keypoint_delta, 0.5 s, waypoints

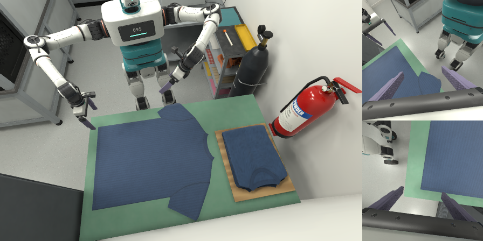R -534 891 497, 0 100 0, 16 0 -99, 128. L -93 753 639, -56 82 10, 35 13 93, 128. Base. Camera 1823, -2 88 47, 100 2 0

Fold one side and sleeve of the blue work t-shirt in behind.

R500500500 L546625533342367461538517475
